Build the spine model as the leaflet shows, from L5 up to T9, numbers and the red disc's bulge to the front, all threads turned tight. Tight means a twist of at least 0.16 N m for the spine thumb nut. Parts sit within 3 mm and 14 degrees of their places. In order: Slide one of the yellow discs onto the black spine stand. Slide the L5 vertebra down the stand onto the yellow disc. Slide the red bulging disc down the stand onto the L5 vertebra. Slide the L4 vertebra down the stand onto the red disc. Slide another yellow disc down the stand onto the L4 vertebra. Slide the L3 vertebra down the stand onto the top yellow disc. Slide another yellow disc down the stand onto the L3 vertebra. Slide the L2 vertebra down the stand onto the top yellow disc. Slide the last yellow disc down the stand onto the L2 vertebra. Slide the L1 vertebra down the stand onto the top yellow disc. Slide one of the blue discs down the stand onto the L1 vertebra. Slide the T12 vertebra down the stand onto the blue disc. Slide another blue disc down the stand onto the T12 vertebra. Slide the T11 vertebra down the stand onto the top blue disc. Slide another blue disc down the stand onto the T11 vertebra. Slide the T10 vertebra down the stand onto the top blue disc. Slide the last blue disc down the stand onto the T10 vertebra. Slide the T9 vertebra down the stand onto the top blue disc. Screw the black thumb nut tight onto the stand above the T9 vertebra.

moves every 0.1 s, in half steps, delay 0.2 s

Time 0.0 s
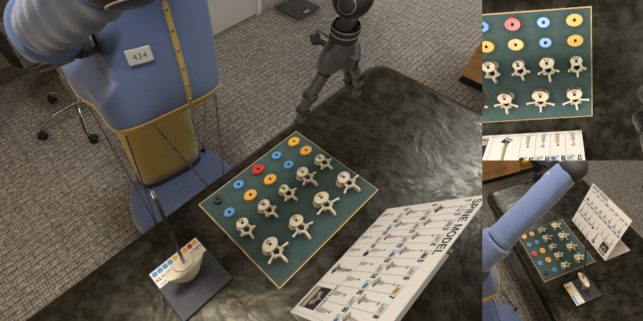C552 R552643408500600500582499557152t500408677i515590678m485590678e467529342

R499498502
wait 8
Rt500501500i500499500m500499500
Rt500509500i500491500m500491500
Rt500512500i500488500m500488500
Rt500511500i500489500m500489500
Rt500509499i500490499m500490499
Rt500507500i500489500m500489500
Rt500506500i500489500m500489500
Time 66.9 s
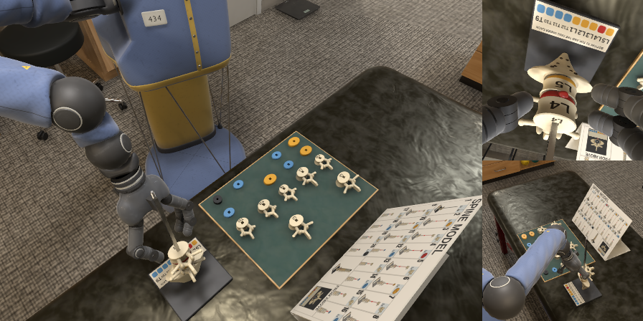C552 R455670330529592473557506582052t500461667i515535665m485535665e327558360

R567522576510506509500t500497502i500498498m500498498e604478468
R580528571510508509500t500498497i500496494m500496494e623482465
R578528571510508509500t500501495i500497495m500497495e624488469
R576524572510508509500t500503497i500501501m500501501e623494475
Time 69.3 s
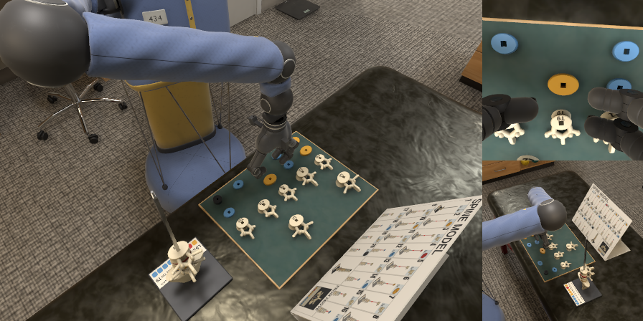C552 R518700397500600500574500567045t500465659i515533660m485533660e432567353

R499552502
R499538502
R499520502
hold
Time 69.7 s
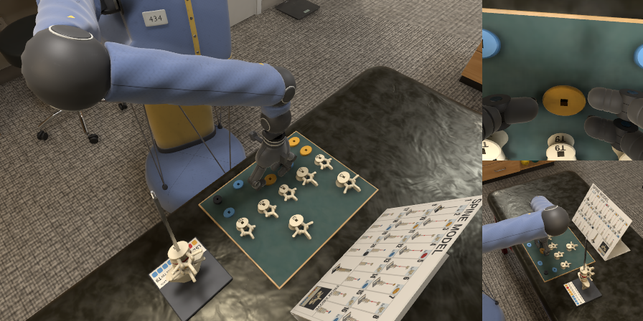C552 R518713396500600500574500567045t500465659i515533660m485533660e435575352

R501498502
Rt500499500
Rt500501500i500498500m500499500
Rt500503499i500497499m500497499
Rt500504499i500496499m500496499
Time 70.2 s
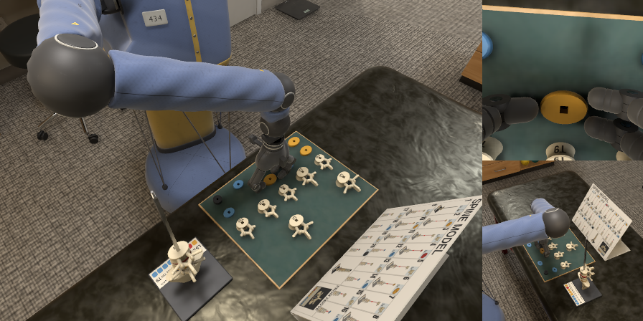C552 R518715396500600500574500568045t500465659i515533660m485532660e435575352

Rt500505498i500495499m500495499
Rm500496500
Rt500504499i500496500m500496500
R499494502
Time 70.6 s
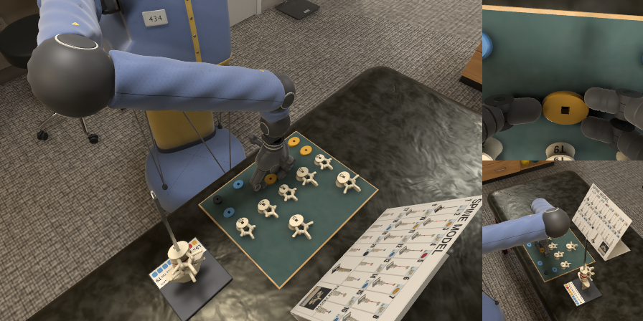C552 R518715396500600500574500568037t500469658i515528659m485528659e435575352

R499484502t500504499
R501470502i500496499m500496499
R501450502t500504499
R501438502e488458507
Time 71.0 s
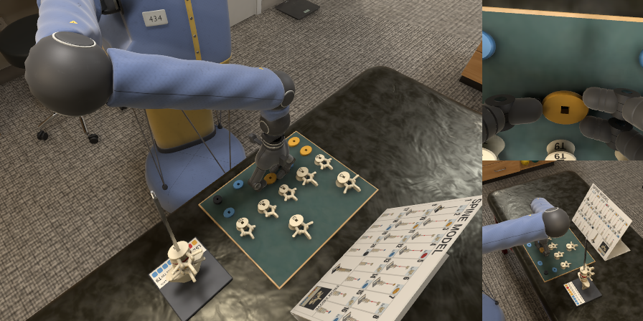C552 R518712396500600500574500568036t500470658i515528660m485528659e435573352

R500456500t500505499i500496499m500496499
hold
hold
hold
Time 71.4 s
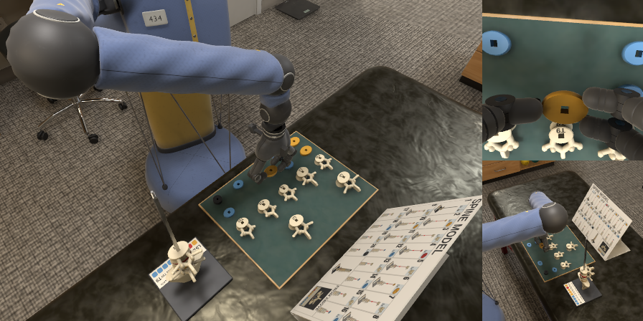C552 R518704396500600500574500568035t500470658i515528660m485528660e432567353

R488464484
R474430466
R466410456
R464410455e430440500
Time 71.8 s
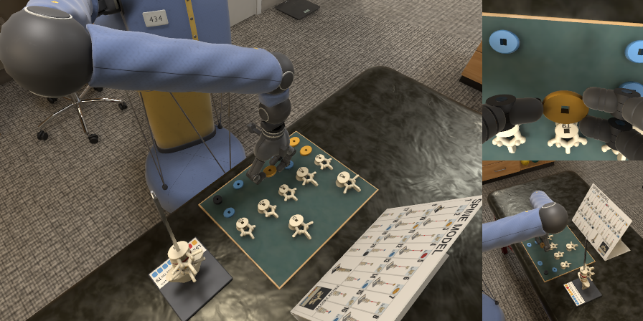C552 R515696392500600500574500568035t500470658i515528660m485528660e426562352

R465408453e432436507
R465406451
R465406451
R465406451
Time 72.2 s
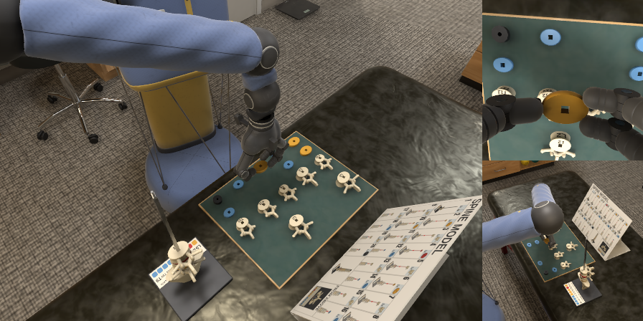C552 R507677382501600500574500568035t500470658i515528660m485528660e410549353

R465406453e436448516
R465408453e439448519
R465406453e442452522
R465406451e444456522
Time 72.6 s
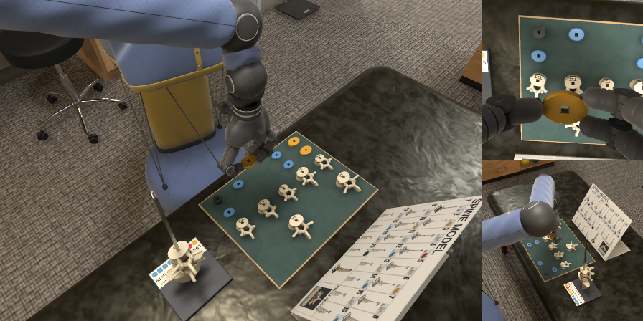C552 R499657371501600500574499568035t500470658i515528660m485528660e395537356

R465406451e448458523
R465406451e452458524
R465408453e458460526
R465408453e462462527
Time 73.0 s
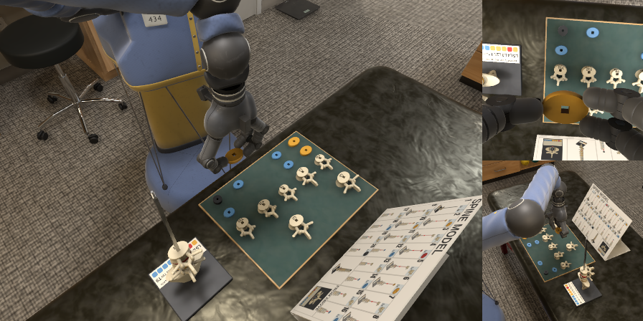C552 R491636360501600500574499568035t500470658i515528660m485528660e383528362

R465410453e467460531
R465410453499502502500e476436552
R462416448e483416570
R456422441e484434560
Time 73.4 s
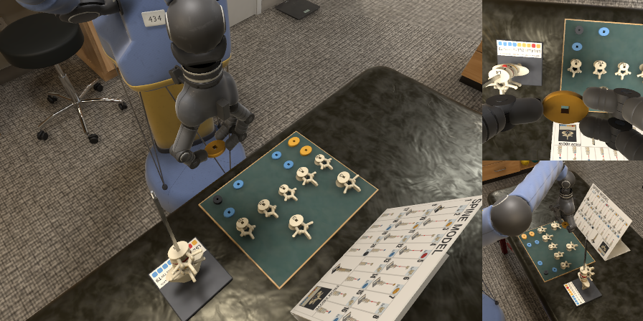C552 R482617349501600500574499567035t500470658i515528660m485528660e375517370

R446438430e479468534
R440460422e478490513
R439480420e479500501
R443494425e483508493
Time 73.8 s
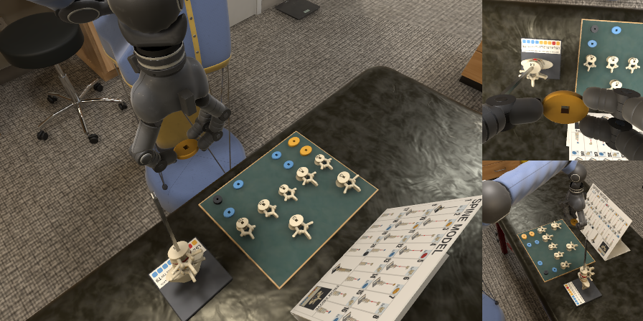C552 R471604334501600501574499567035t500470658i515528660m485528660e370507380

R460514448e487516488
R478530473e492520483
R494524492
hold
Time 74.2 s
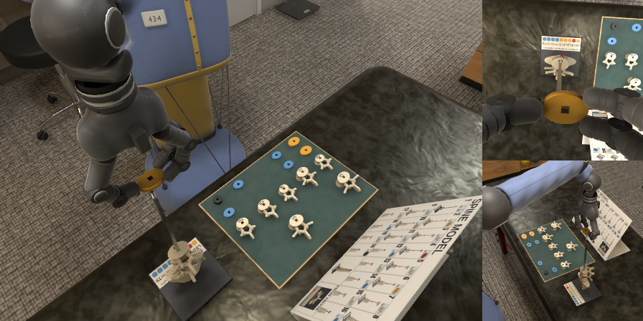C552 R462607321501600501574499567035t500470658i515528660m485528660e366509378

R501498504
hold
hold
R501506502
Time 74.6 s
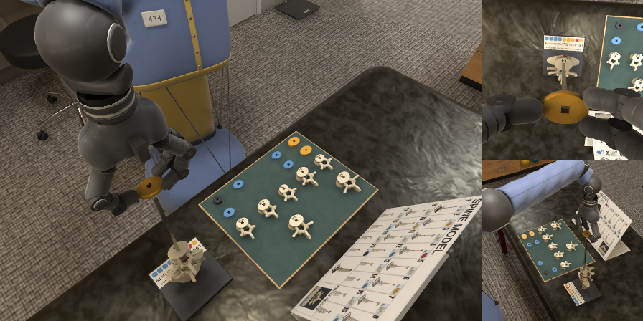C552 R461608321500600500574500567035t500470658i515528660m485528660e366510377

R502514501
R502518501
R501518502
R501522504t500504499i500495498m500495498
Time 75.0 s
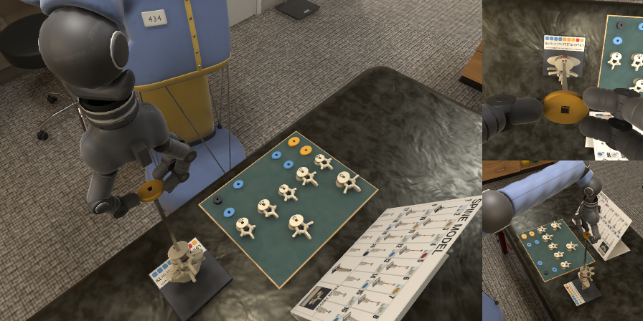C552 R461611321500600500574500567035t500470658i515528660m485528660e366511376

R499528504
R499532502496500493500
R501534502490500485500e442532486
R499532502483500477500
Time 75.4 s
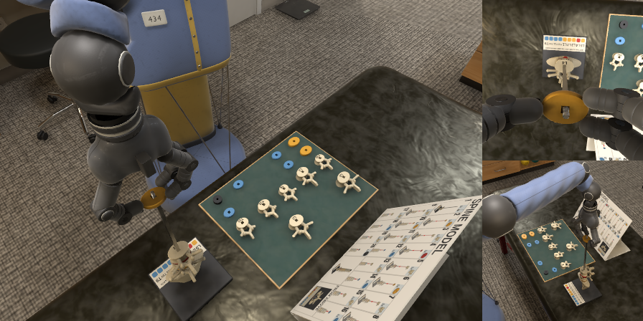C552 R462617321502600499574500567035t500470659i515528660m485527660e363515373

R499530502481500470500
R499530502480500468500
R501532502480500466500
R504540501482500468500
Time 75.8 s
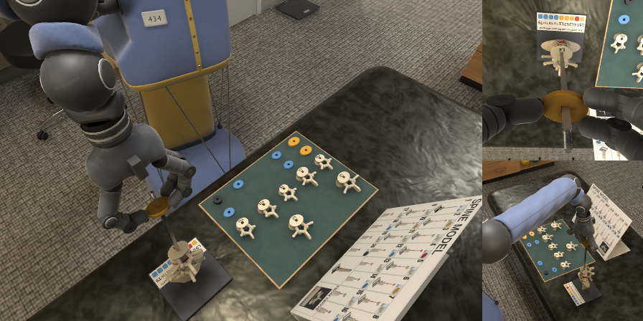C552 R462624320521597486573494568035t500470658i515529660m485527660e343525372

R502548501482500473500e419568493
R501566502e452558485
R503588505496500493500i500493498e481554476
R503600503e495554472
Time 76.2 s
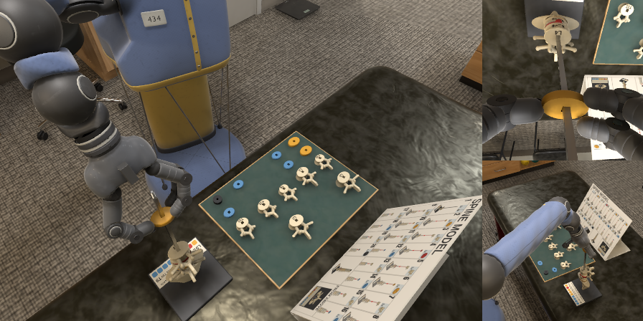C552 R462636320537590475572489568033t500471658i515528660m485525659e328537370

R501600504e501552471
R499594504e503550472
R499586504
R499564504e495552478
